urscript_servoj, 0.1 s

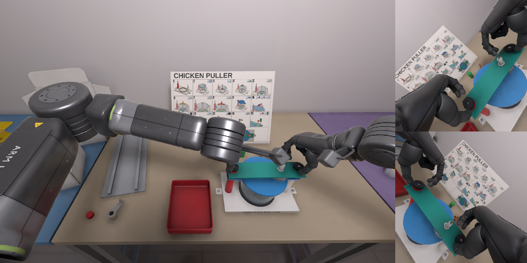R joints 93 75 -89 128 -109 57 -147, 415 -250 150, 5 2 -100, 91 42 5, 38, tips 11 17 125, 24 70 125, 6 70 125, -10 40 66, -21 39 60. L joints 96 14 -93 115 54 -85 89, 405 -67 150, 5 -1 -100, -96 26 -6, 36, tips 17 -19 125, 24 -70 125, 6 -70 125, -10 -40 66, -21 -39 60. Torso joints 326. Base. Camera 83 4 546, 75 6 -66, 8 -100 0
servoj([1.6180, 1.3160, -1.5531, 2.2291, -1.9040, 0.9976, -2.5599]) # right
rq_move(153) # right
set_thumb([0.011, 0.017, 0.125]) # right
set_index([0.024, 0.070, 0.125]) # right
set_middle([0.006, 0.070, 0.125]) # right
set_ring([-0.010, 0.040, 0.066]) # right
set_little([-0.021, 0.039, 0.060]) # right
servoj([1.6810, 0.2370, -1.6153, 2.0052, 0.9386, -1.4783, 1.5542]) # left
rq_move(158) # left
set_thumb([0.017, -0.019, 0.125]) # left
set_index([0.024, -0.070, 0.125]) # left
set_middle([0.006, -0.070, 0.125]) # left
set_ring([-0.010, -0.040, 0.066]) # left
set_little([-0.021, -0.039, 0.060]) # left
set_torso([0.326])
set_base([0.000, 0.000, 0.0000])

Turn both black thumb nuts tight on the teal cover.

servoj([1.6485, 1.2640, -1.5974, 2.1877, -1.9150, 0.9833, -2.5400]) # right
rq_move(162) # right
set_thumb([0.017, 0.021, 0.125]) # right
set_index([0.024, 0.071, 0.125]) # right
set_ring([-0.010, 0.041, 0.065]) # right
servoj([1.6741, 0.2311, -1.6184, 1.9390, 0.9363, -1.4430, 1.5055]) # left
rq_move(196) # left
set_thumb([0.011, -0.024, 0.124]) # left
set_torso([0.327])
set_base([0.000, 0.000, 0.0006])
